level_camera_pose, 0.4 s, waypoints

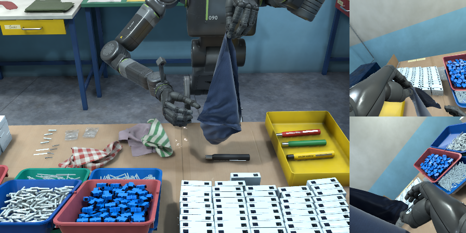R 49 593 979, 86 4 -50, -50 0 -86, 33, tips 15 24 124, 21 72 125, 4 73 125, -12 73 122, -28 75 109. L 151 354 993, -24 92 -29, -41 18 89, 0, tips 15 -42 125, 21 -51 126, 4 -50 125, -13 -47 121, -28 -49 110. Base. Camera 808, -1 53 85, 100 1 0
R512648495586504450450500414033t500500500i500500500m500500500r500500500l500500500 L538589498476592471459518589000t500500500i500500500m500500500r500500500l500500500 B500500500

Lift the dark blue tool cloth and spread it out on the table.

R517648492586504450450500414036t499498501i500501500m500500501 L538588498476592471459518589000t503481492i499513495m500503498r500499500
